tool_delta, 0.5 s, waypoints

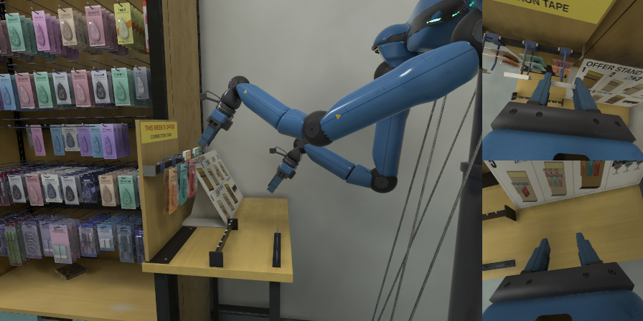R 126 281 1110, -57 82 9, 15 -1 99, 52. L -129 69 931, -56 82 9, 15 0 99, 44. Base. Camera 410, 0 14 99, 100 2 0

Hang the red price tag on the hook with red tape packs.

R500500499 L494501516501500500490 B500500500
